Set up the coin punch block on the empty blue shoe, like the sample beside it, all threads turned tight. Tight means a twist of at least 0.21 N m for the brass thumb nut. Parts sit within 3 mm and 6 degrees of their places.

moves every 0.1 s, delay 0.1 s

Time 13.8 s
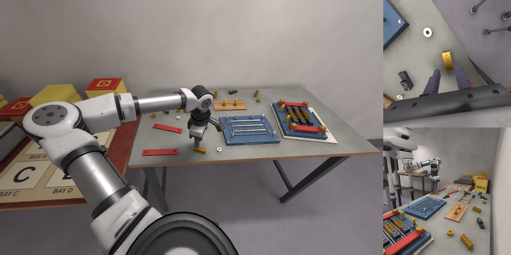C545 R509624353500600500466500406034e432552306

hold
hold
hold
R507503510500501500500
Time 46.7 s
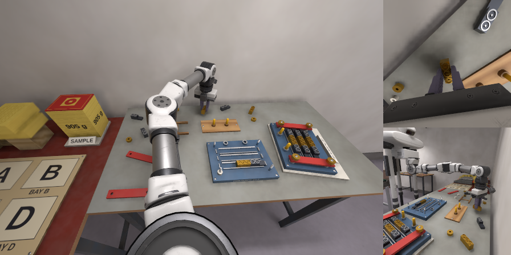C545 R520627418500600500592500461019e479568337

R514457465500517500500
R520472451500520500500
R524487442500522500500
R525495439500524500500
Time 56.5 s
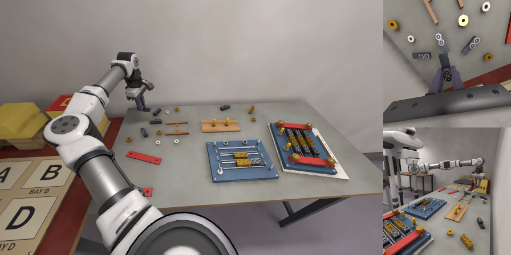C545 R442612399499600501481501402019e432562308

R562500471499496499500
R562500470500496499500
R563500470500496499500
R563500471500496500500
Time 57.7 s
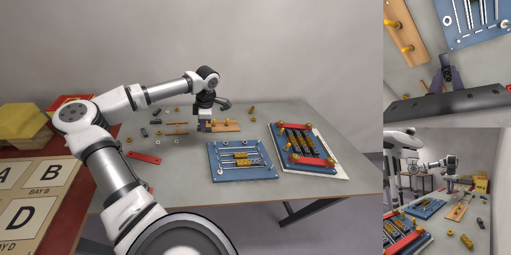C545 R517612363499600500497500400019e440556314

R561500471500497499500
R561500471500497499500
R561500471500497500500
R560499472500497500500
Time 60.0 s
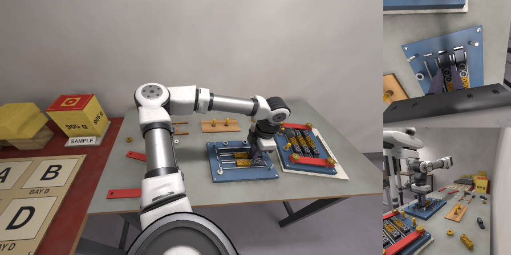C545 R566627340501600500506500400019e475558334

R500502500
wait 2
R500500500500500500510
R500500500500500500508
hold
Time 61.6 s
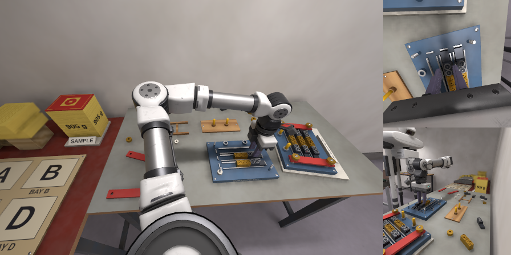C545 R563619342501600500506500400034e470554332

R448491527
R443499530500501501500
R442500530
R442500530
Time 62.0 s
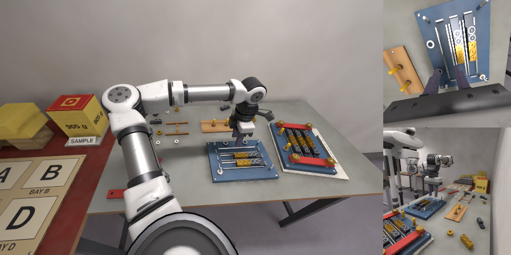C545 R545615351501600500505500400034e457554326

R442500530
R443500530
R443500530
R443500531
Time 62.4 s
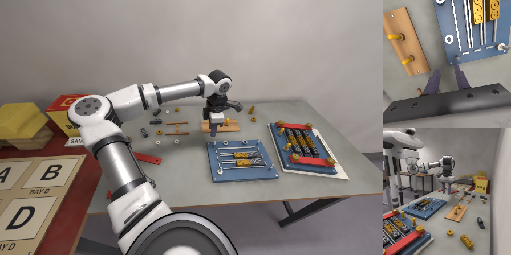C545 R519615365501600500505500400034e440557315

R442500531501501500500
R442500530
R442500530
R443500531500500501500
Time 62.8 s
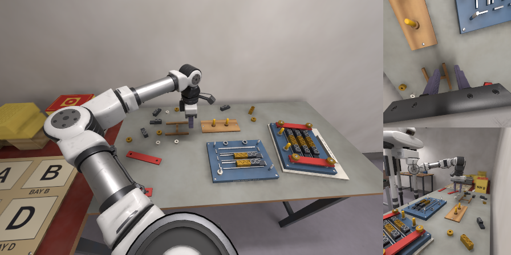C545 R495615377501600500504500400034e433559308

R443501531
R443500530500501501500
R443502530
R447510529
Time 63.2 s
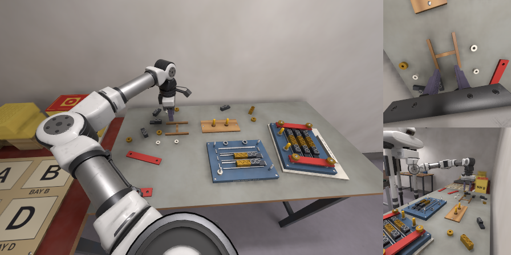C545 R474615388500600500504500400034e431561307

R454521525
R469527517
R485526509
R496517503
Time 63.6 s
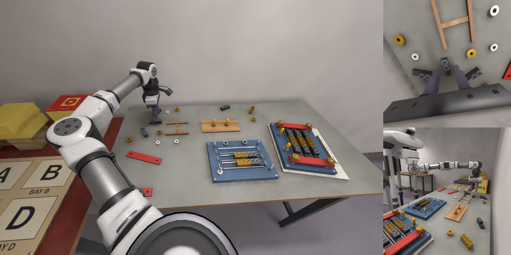C545 R455622397500600499503499400034e432565309

R500507501
hold
hold
R500508501
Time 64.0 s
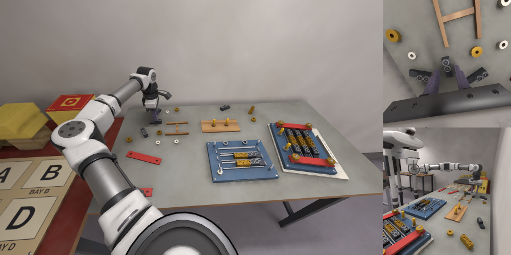C545 R454626398500600500503500400034e432568310

R500515501
R500519500
R500516500
R500510500
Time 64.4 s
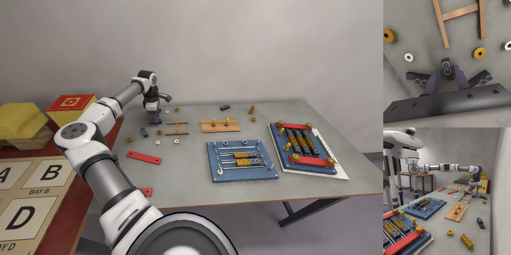C545 R454632398500600500503500400034e432571310

hold
hold
R500500500500500500479
hold
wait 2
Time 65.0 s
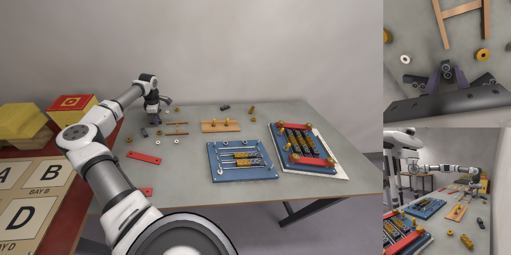C545 R454634398500600500503500400034e432571310

hold
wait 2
R500499500500500499492
hold
hold
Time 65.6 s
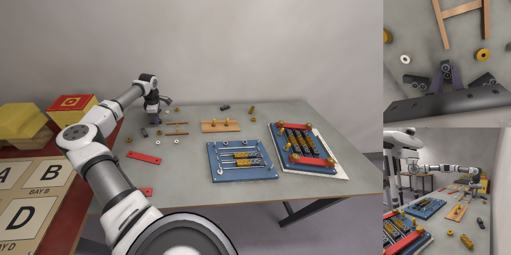C545 R454634398500600500503500400019e432571310

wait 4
R500499499
hold
hold
hold
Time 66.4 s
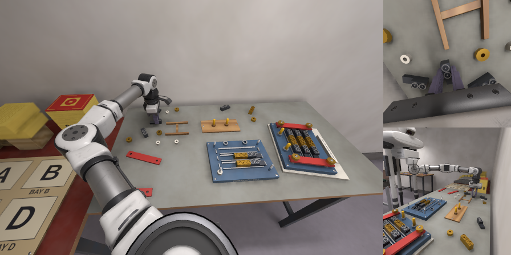C545 R454634398500600500503500400019e432571310

R500488500
R501474499
R508458495
R517451489
R532458481500500501500
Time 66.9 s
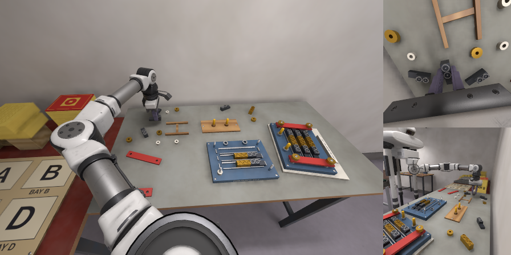C545 R455625397501600500503500400019e432567309

R545472473
R554488468
R556496466
R557500465499499499500
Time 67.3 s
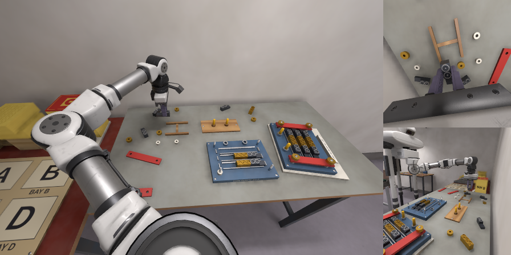C545 R472612388499600500503501400019e431559306

R557500466
R557500466
R557500466500499499500
R558500466e513497513
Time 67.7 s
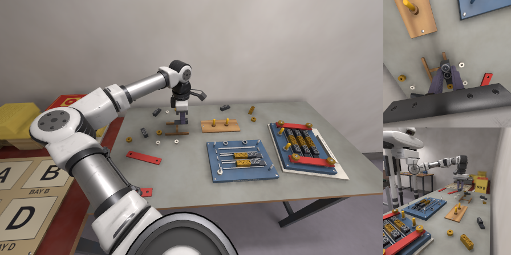C545 R497612372500600500504500400019e433556308

R558500466e517498517
R557500466
R556500466
R555500467500499500500
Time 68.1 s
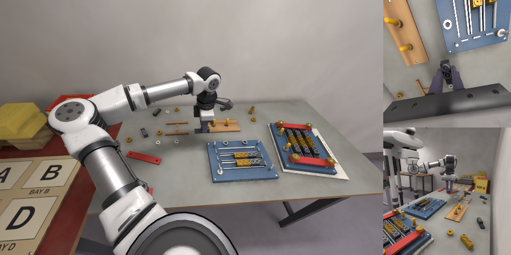C545 R521612359501600500505500400019e442554315

R552501469
R537508477
R521515487
R508513496499500499500
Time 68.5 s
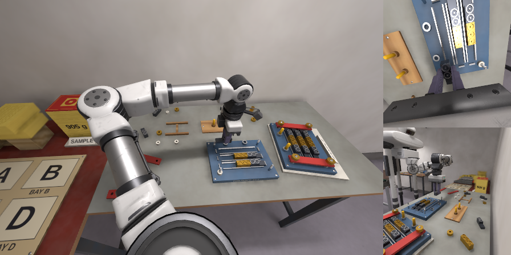C545 R538613348500600501506501400019e450552322

hold
R500500500
hold
hold
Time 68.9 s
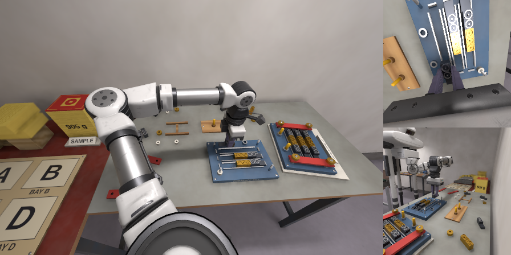C545 R540617347501600500506500400019e452554323

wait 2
R501507500500500501500
R501514501
R501517500
R500514500
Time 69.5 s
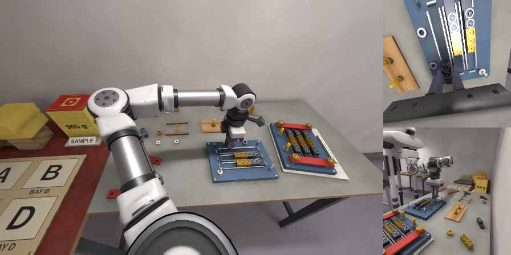C545 R540620347500600500506500400019e452555324

R500512500
R500511500
R499512500
R499511500
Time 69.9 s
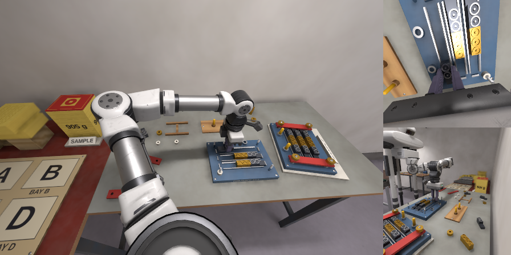C545 R540625347500600500506500400019e452558324

R499507500
hold
hold
hold
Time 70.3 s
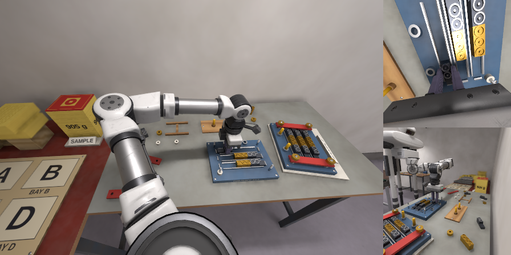C545 R540629347500600500506500400019e452559325

hold
hold
hold
R500500500
hold
hold
R500501500500500500510
R500501500500500500508
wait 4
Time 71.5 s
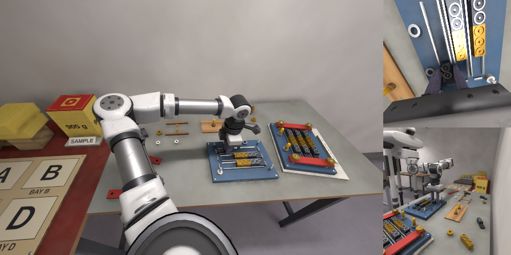C545 R540629347500600500506500400028e452559325

hold
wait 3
R499488500
R497475501500501500507
R485466505500504500500
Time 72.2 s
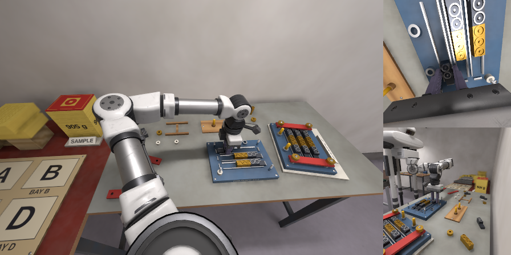C545 R540626347500600500506500400027e452557324

R470467509500509500500
R453478514500513500500
R442491517500516500500
R437500519500518500500
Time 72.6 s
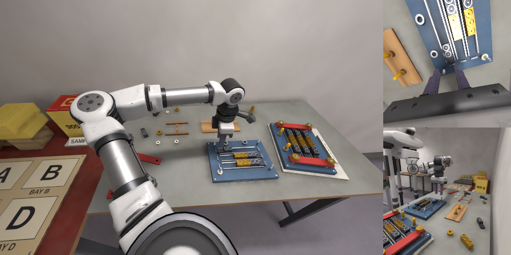C545 R526615351500600500492500400034e440555314

R436501520500519501500
R436500520500521501500
R436499519500522501500
R437500519500522500500
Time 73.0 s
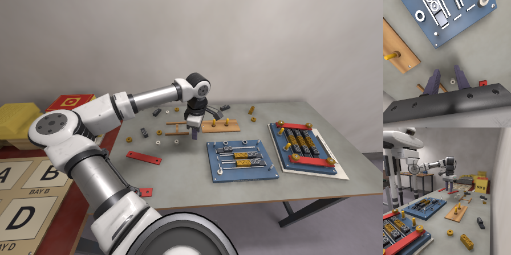C545 R503615358500600500469500405034e430558304

R437500520501522500500
R436500520501522500500
R436500520500522501500
R437500519500521501500
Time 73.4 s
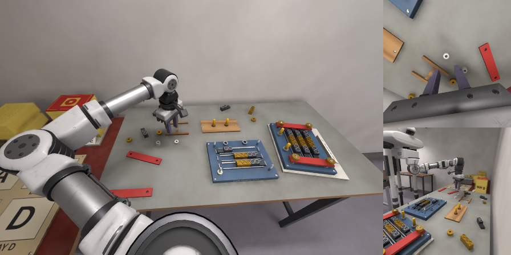C545 R477615366501600500441501419034e421563294

R438502519500520501500
R441510518501518500500
R448520517501516500500
R465527512501512501500
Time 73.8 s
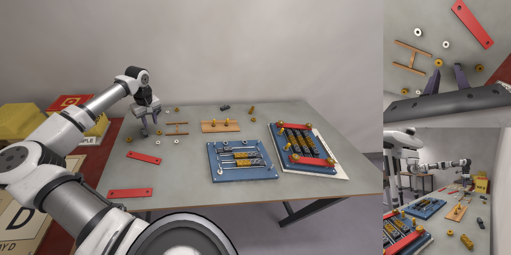C545 R452616374501600500421500438034e418566289

R482527506500508501500
R494517502
R499507501
hold
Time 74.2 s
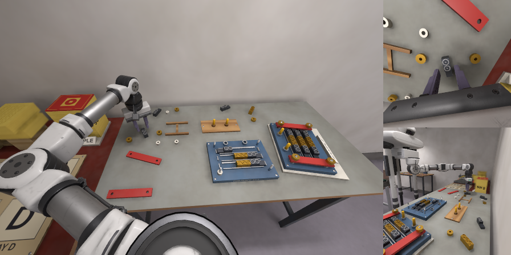C545 R442626377500600500414500448034e418571289

hold
hold
hold
R500508500
R500516500
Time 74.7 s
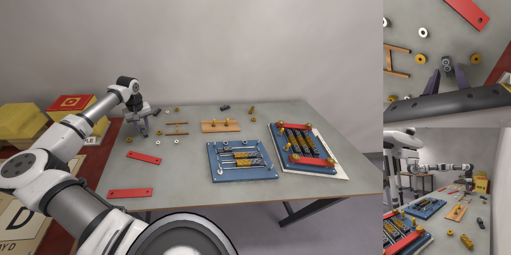C545 R442626377500600500414500448034e418571289

R500520500
R500516500
R500510500
hold
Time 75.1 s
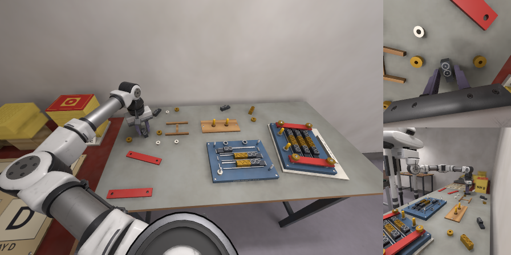C545 R442633377500600500414500448034e418574289

hold
R500499500500501500479
hold
R500500500500500500500
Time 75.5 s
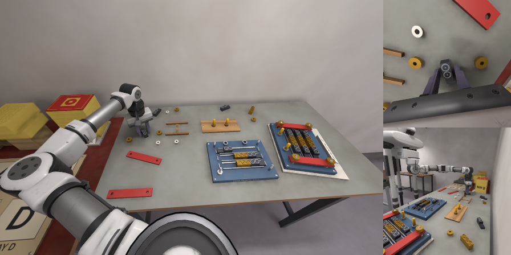C545 R442634377500600500414500449028e418574289

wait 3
R500500500500500500492
hold
hold
R500488500
R501473499500499500500
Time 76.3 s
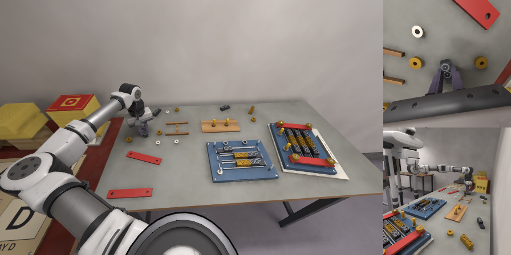C545 R442634377500600500414500449019e418574289

R510456496500495500500e501482500
R522450491500491500500
R539458484500487500500
R552474479500484500500
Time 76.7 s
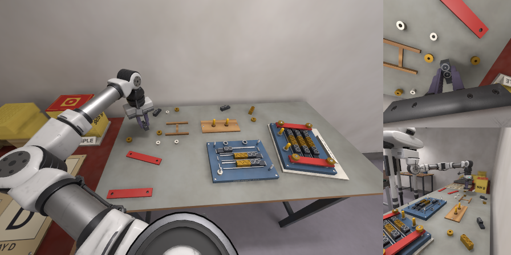C545 R450615374500600500421500439019e418566288

R561489475500481500500
R564497475500480500500
R565500474499479499500
R565500475499478499500
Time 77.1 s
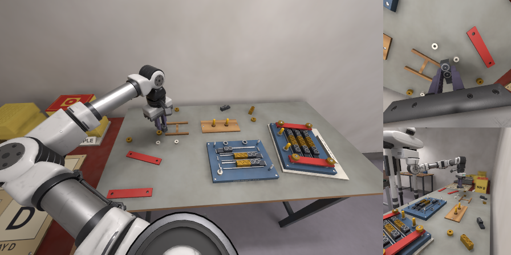C545 R472612365499600501437500422019e419562289

R565500475500477499500
R565501475500478499500
R565500474500478499500
R565500475500479499500
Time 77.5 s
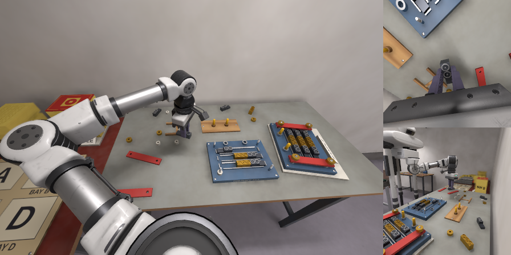C545 R498612355500600500464500407019e425558297

R565500475500479499500
R564500475499480499500
R563500475499482500500
R559501476500485500500
